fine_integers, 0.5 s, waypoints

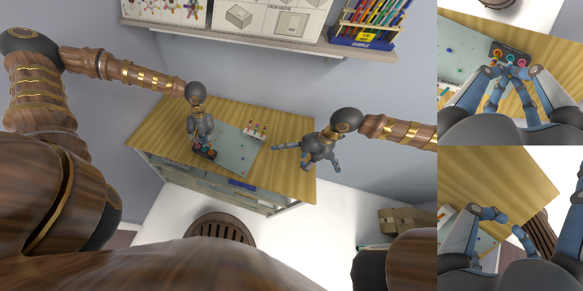R 494 -321 990, 0 0 -100, -98 22 0, 18, tips 0 -19 163, 146 0 157, 0 19 163, -146 0 158. L 518 179 1000, 0 0 -100, -76 65 0, 8, tips 0 14 178, 13 0 178, 0 -14 178, -14 0 178. Base. Camera 105 12 1619, 53 11 -84, 19 -98 0
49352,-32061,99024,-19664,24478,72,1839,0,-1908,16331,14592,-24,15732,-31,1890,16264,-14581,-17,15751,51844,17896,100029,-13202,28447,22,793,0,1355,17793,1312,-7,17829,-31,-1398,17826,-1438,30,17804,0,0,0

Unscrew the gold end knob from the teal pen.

49365,-32045,99025,-19672,24486,50,1838,0,-1915,16329,14597,-26,15725,-31,1904,16260,-14521,-19,15823,51829,17947,100073,-24868,19134,0,0,0,1026,17613,702,-158,17518,5,-812,17498,-926,84,17555,-4,7,-2
